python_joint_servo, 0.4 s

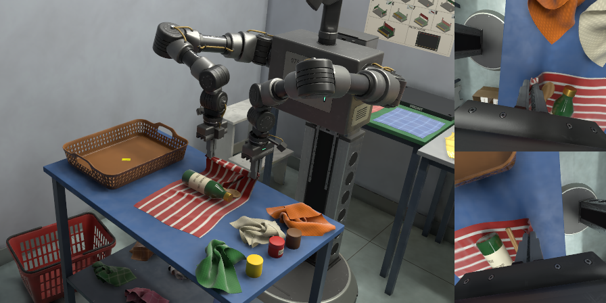R joints 101 28 -111 129 -71 -2 99, 403 -190 81, 0 1 -100, -100 0 0, 2. L joints 107 -3 -117 114 -58 5 -65, 393 11 81, -1 0 -100, 100 -1 -1, 6. Torso joints 702. Base. Camera 1591 918 947, -67 -58 -47, -68 73 7
right.servo_j([1.762, 0.486, -1.944, 2.254, -1.239, -0.041, 1.730])
right.gripper.move(0.002)
left.servo_j([1.875, -0.057, -2.039, 1.996, -1.008, 0.095, -1.143])
left.gripper.move(0.006)
torso.move(0.702)
base.move(0.000, 0.000, 0.000)

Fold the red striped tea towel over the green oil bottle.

right.servo_j([1.814, 0.487, -1.941, 2.114, -1.239, 0.093, 1.598])
right.gripper.move(0.000)
left.servo_j([1.907, -0.024, -2.038, 1.874, -1.013, 0.230, -1.276])
left.gripper.move(0.004)
